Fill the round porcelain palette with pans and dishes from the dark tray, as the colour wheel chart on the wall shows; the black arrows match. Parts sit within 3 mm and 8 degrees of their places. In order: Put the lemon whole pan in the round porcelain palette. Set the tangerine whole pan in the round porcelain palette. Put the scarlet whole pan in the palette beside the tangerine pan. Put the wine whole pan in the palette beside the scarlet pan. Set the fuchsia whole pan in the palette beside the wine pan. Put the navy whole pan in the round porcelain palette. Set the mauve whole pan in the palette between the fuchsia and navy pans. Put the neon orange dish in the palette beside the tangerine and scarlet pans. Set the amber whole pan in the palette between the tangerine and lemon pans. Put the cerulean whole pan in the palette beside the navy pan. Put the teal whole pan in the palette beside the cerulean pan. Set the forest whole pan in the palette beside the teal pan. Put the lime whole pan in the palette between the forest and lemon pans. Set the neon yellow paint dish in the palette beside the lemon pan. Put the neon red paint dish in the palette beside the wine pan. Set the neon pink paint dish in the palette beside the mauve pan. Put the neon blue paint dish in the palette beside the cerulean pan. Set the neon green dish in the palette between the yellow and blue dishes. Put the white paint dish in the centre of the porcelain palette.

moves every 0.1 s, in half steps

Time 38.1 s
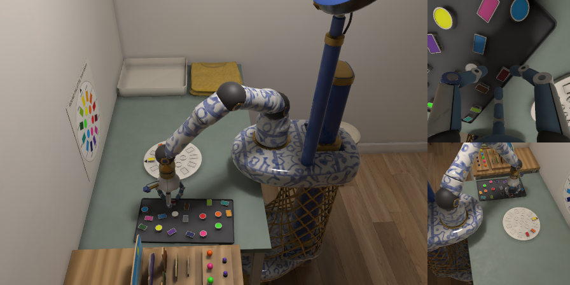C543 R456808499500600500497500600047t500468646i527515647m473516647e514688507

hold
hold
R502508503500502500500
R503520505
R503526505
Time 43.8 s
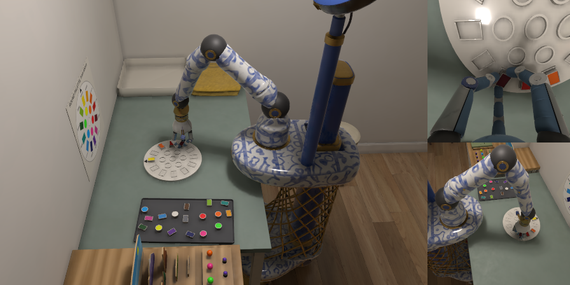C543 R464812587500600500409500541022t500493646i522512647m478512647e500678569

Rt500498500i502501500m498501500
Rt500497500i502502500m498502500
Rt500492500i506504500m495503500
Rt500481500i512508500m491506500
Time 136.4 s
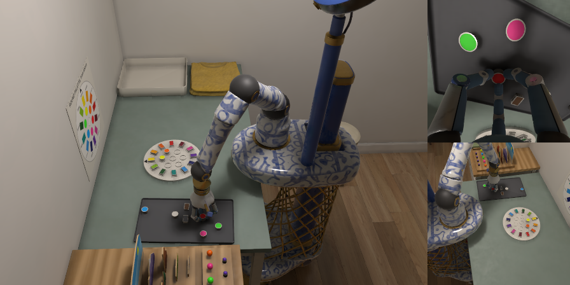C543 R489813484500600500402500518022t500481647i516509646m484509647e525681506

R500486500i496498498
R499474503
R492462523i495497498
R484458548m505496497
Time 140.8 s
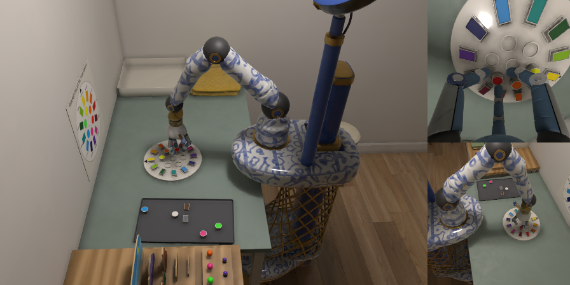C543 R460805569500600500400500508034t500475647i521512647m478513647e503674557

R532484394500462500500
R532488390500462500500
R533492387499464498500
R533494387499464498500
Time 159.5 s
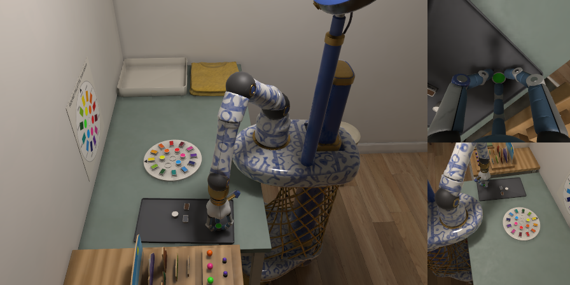C543 R504813472500600500517500401024t500480647i517510647m483510648e522680509

Rt500506497i493496496m508495495
Rt500506498i495497497m507496496
R500498500t500504499i496498498m505497498
R500486500
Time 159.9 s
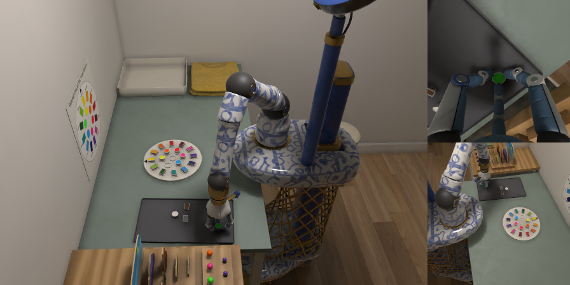C543 R504813472500600500517500401022t500481647i517510646m484509647e522680509

R498474504t500504498
R485462522
R470458545
R453464568
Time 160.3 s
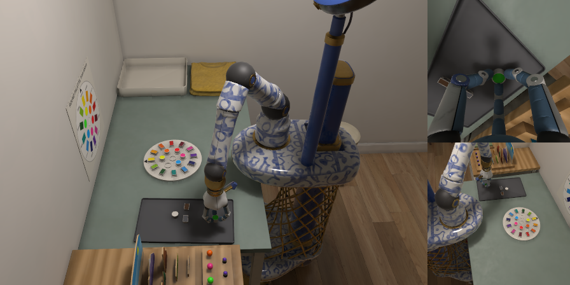C543 R500805478500600500517500401022t500481646i517510646m484509647e522675515

R443474585
R436480594
R434486595501502502500
R436488594
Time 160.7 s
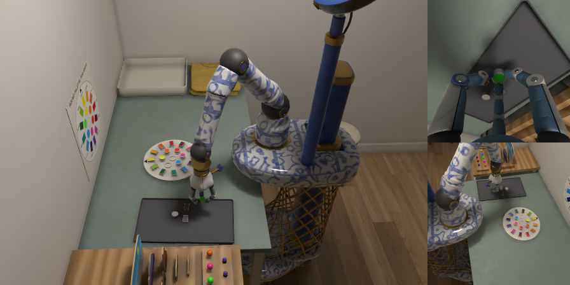C543 R487801498500600500516500401022t500481646i517510646m484509647e517670529

R436492594
R434494595
R434496595
R436496594
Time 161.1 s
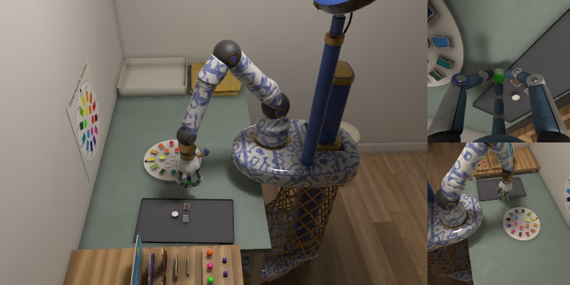C543 R473800518500600500516500401022t500481646i517510646m484509647e511669542

R436498594e477508548
R436502594
R436506594500502500500
R435508597
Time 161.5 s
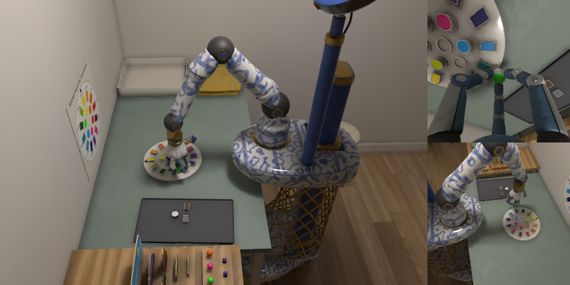C543 R460801538501600499515499401022t500481646i517510646m484509647e506672553

R437512591501502502500
R446516579t500503499m505496497
R456520564
R473522541
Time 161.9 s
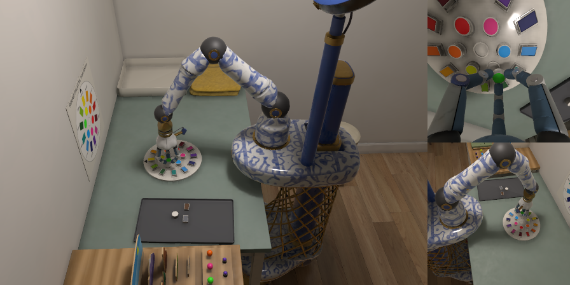C543 R450804553500600500515500401022t500480646i517510646m484509647e500678563

R486522520t500504499i496497498
R496514505
hold
hold
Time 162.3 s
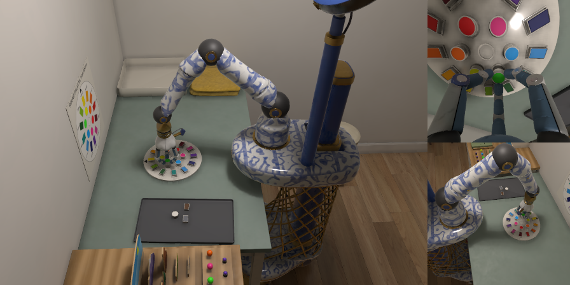C543 R448807555500600500515500401022t500480647i517509646m484509646e498680564

hold
R500510500t500505498
R499518503
R498518501
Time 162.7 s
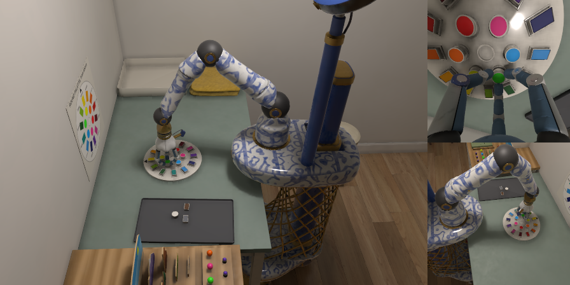C543 R448810555500600500515500401022t500480647i517509646m484509646e497681564

R500512500t500503498i497498498m504497498
R502508499t500501500i499499500m501499500
R500504500t500499500i501500500m499500500
R500502500t500499500i501501500m499501500
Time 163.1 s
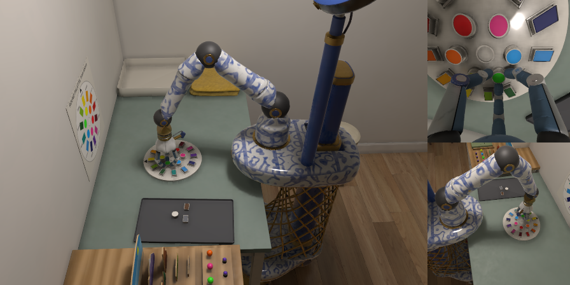C543 R448811555500600500515500401024t500479647i518510647m483509647e495682564

Rt500498500i502501500m498501500
Rt500497500i502501500m498501500
Rt500496500i504502500m496502500
Ri503502500
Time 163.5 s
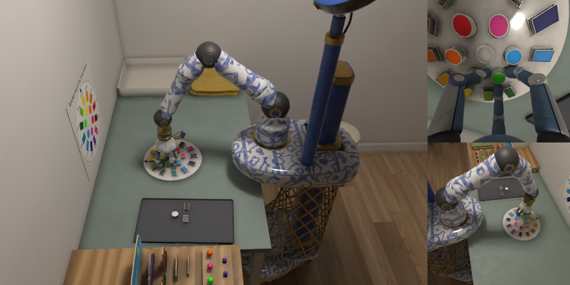C543 R448811555500600500515500401031t500476647i520511646m481511647e495683564

Rm497502500
R500496500
R500486500
R502476495500502500500
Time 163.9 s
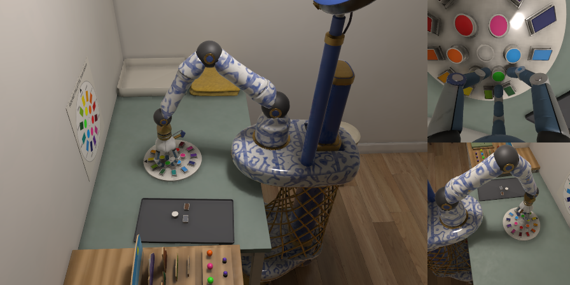C543 R448809555500600500514500401034t500475647i522512647m478512647e496682564

R506468474500506500500
R512464447500510500500
R516470419500512500500
R518480402499512498500
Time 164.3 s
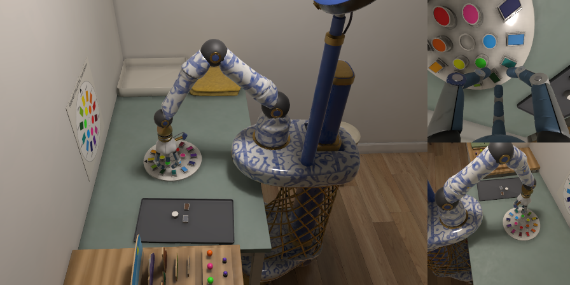C543 R450803545499600500508500400034t500475647i522512647m478512647e500677558

R519488395501512497500
R520492394500512500500
R520496394500512500500
R521500396499512498500
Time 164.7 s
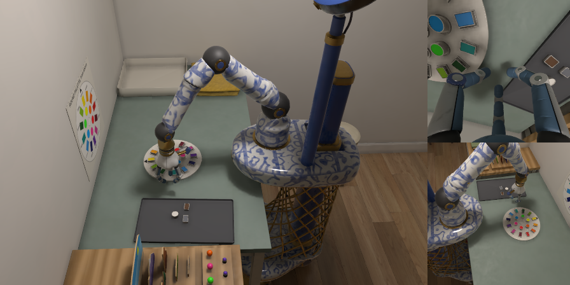C543 R454802523500600501499501400034t500475647i522512647m478512647e502677545

R521504396499512498500
R521508396498512501500
R520510397498512501500
R518514402500512500500
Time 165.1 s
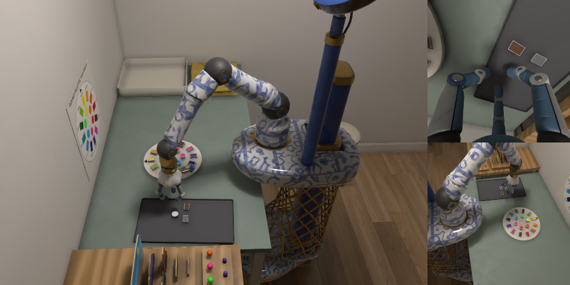C543 R459804498500600500489500401034t500475647i522512647m478512647e503680532

R515518418500512500500e508528440
R512520436498512501500
R510520460498508501500
R505518481500504500500
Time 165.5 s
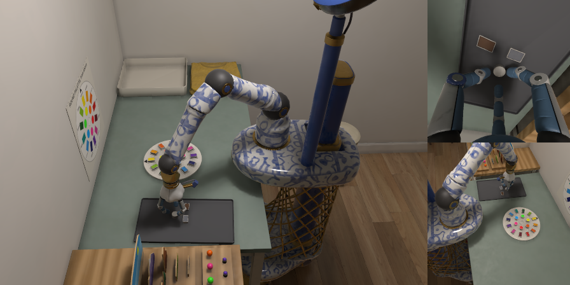C543 R461808486500600501482501402034t500475647i522512647m478512647e504685522

R501508493
hold
hold
hold
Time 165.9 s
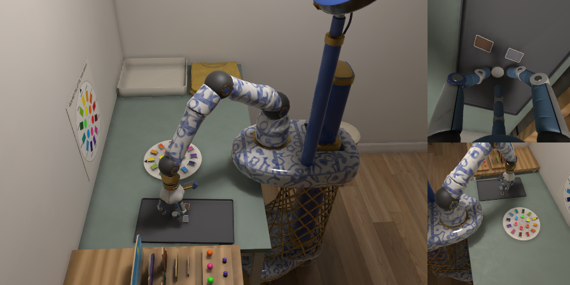C543 R461808486500600501482501402034t500475647i522512647m478512647e504686521

R502510503
R503520505
R500522504500502500500
R499516503t500503500i498499500m503498500
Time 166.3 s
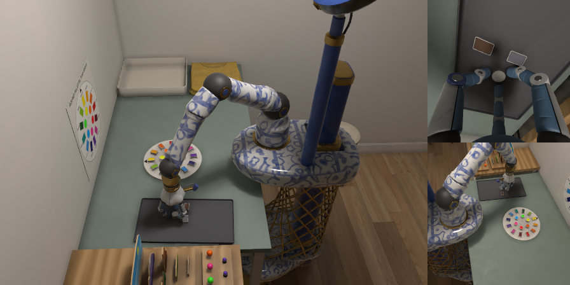C543 R461812487500600501481501402034t500475647i522512647m478512647e503688520

R500510500t500506500i496498500m505497500
R500506500i496498500
Rt500506500i496498500m505497500
Rt500506500i496498500m505497500
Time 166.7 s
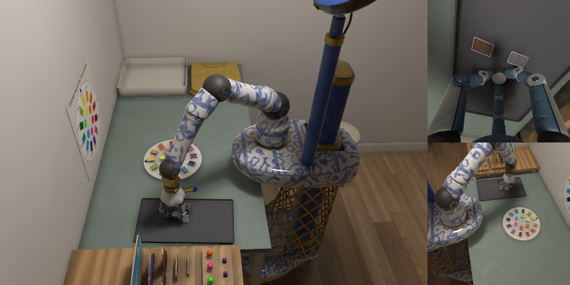C543 R461813487500600501481501402024t500481647i518510647m483510647e502689520

Rt500501500i498499500m501499500
Rt500503498i495497498m505497497
Rt500506497i492495496m508495495
Rt500506497i493496496m508496496
R500498500
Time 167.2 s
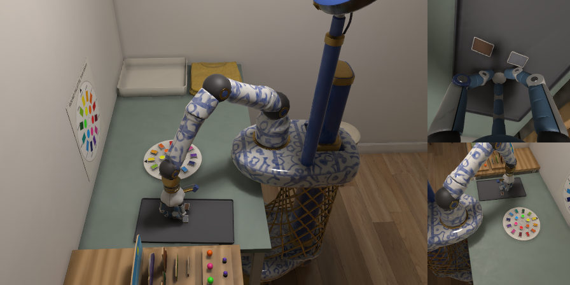C543 R461813487500600501481501402022t500482647i517510647m484509647e502689520

R500488500
R499476503
R497464520500496500500
R496456541499492498500
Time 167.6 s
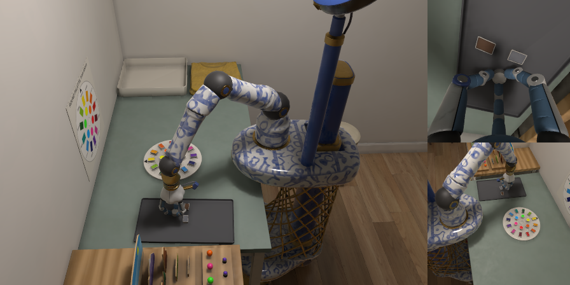C543 R461809488500600501482501402022t500482647i517510646m484509647e504686522

R492460571499490498500
R489470594500488500500
R488478604500488500500
R489484605500488500500
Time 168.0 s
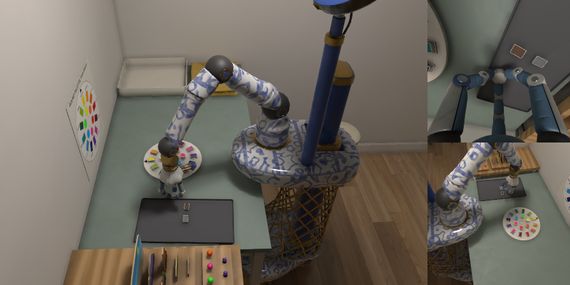C543 R459802506500600500490500400022t500482647i517510646m484509647e504678534

R487488606500490500500
R488492608500490500500
R488494608502488499500
R487496606502488499500
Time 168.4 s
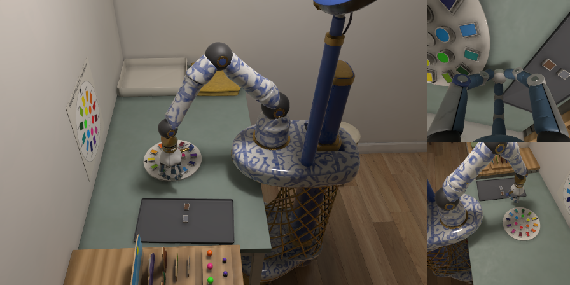C543 R457800528500600499498499400022t500482647i517510646m484509647e504674548

R487500606500488500500
R488504608500490500500
R489508607502490499500
R488512601503488501500
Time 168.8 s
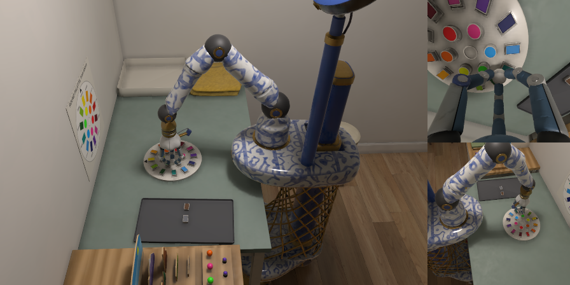C543 R455801548500600499505499400022t500482647i517510646m484509647e503674562

R489518587501488502500
R493520568500490500500
R496522541500494500500
R496522518500496500500
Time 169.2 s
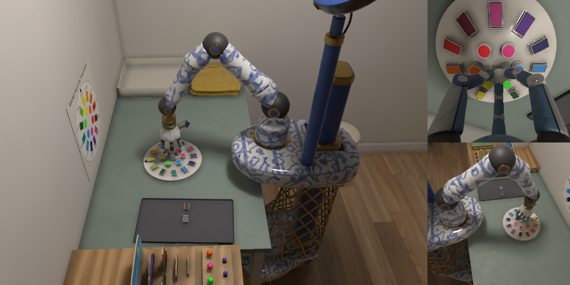C543 R453805566501600499514499401022t500482647i517510646m484509647e501677571

R498514505
hold
hold
R501498497501500502500
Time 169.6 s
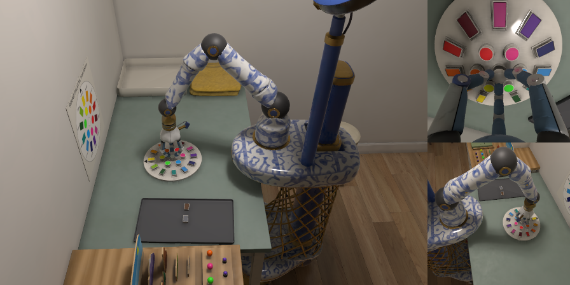C543 R453807566501600499514499401022t500482647i517510646m484509647e500678571

hold
hold
R499510503
R499520503
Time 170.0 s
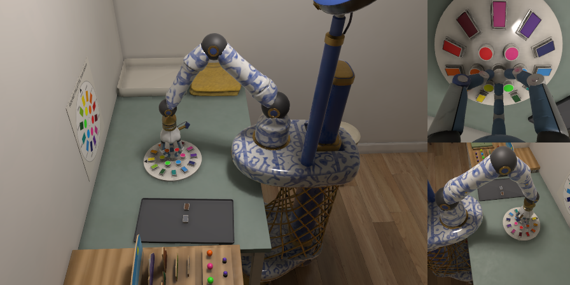C543 R453808566500600500515500401022t500482647i517510646m484509647e500679571

R498520501i493496497m506495497
R500514500t500504498i495497498m504497498
R500508500t500501499i498499499m502499499
R500504500t500499500i501500500m500501500
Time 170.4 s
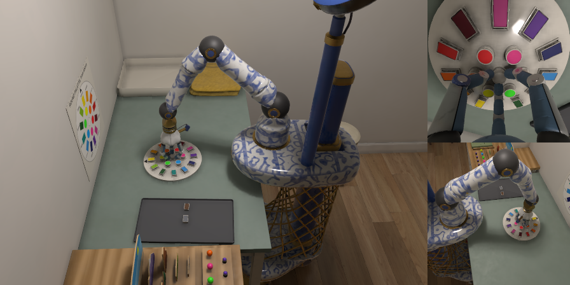C543 R453811566500600499515499401022t500481646i517510646m484509647e498681571

Rt500499500i501501500m499501500
Rt500498500i502501500m498501500
Rt500498500i502501500m498501500
Rt500495500i504502500m496502500
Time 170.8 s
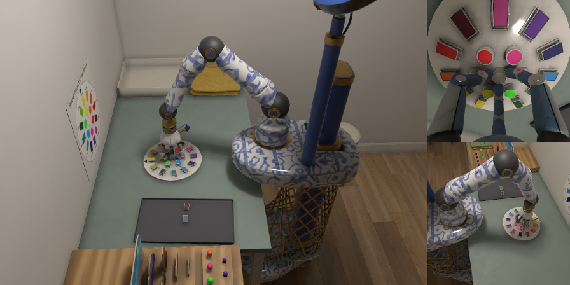C543 R453811566500600499515500401027t500479647i519511646m482510647e498681571

Ri503502500m496502500
Ri501501500
R500498500
R500488500
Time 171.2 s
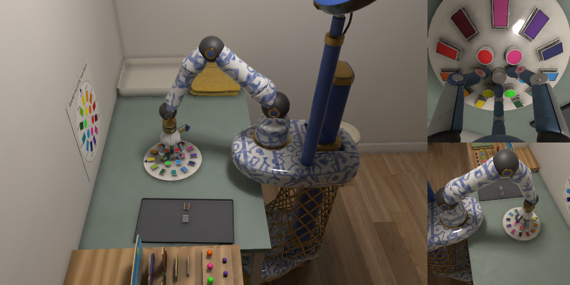C543 R453811566500600500515500401034t500475647i522513646m479512647e498681571

R501476497e511484491
R504458486
R507446471t500497500i503502500m497502500
R513440449t500491500i508504500m492505500
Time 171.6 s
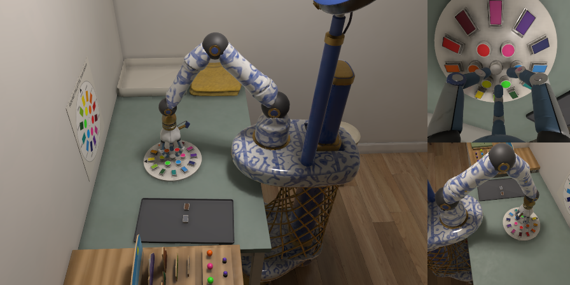C543 R453803563499600500515500401035t500475647i522513646m478513647e502675568

R519442427t500486500i512507500m488507500
R521444415t500489500
R521448412501500497500
R523452411
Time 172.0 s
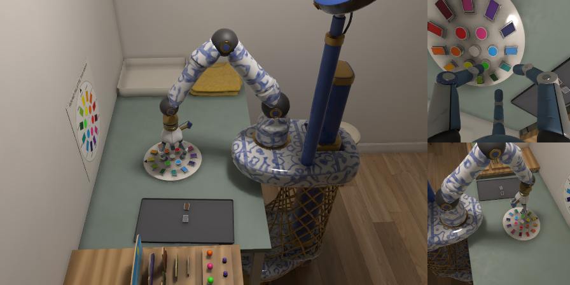C543 R457793549499600500515500401059t500462647i532519647m468519647e510668560

R522454409
R522458409
R521464412
R518474423
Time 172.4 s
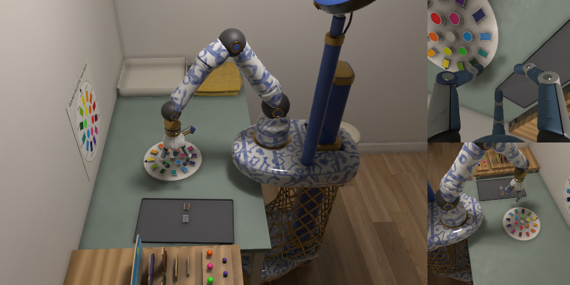C543 R461782528500600500514500401062t500461647i534519647m466520647e516664552

R515484437
R510496457
R505504476
R501504490
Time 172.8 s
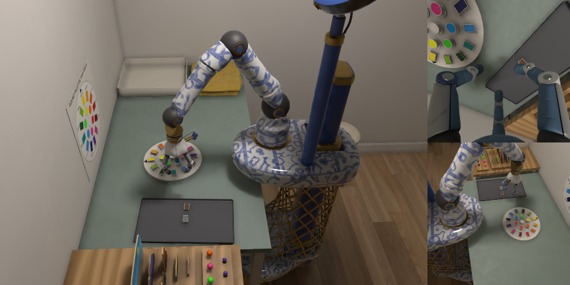C543 R464781518500600500514500401062t500461647i534520647m466520647e517665548

R501502497
hold
hold
hold
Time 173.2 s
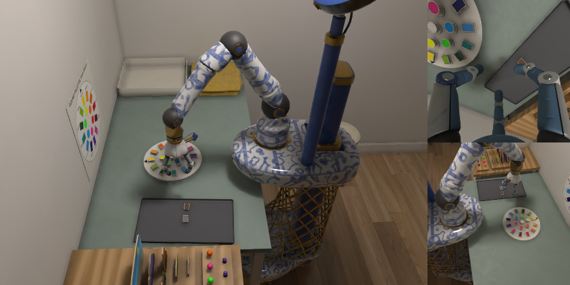C543 R464781517500600500514500401062t500461647i534520647m466520647e516665548

hold
hold
hold
hold
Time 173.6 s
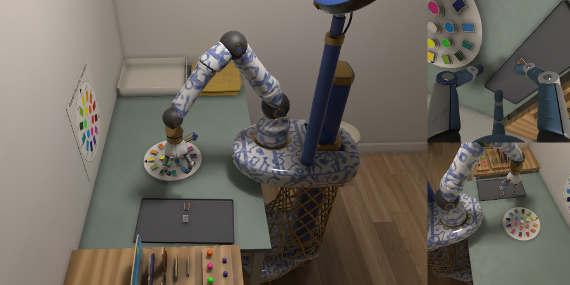C543 R464781517500600500514500401062t500461647i534520647m466520647e516665548

done
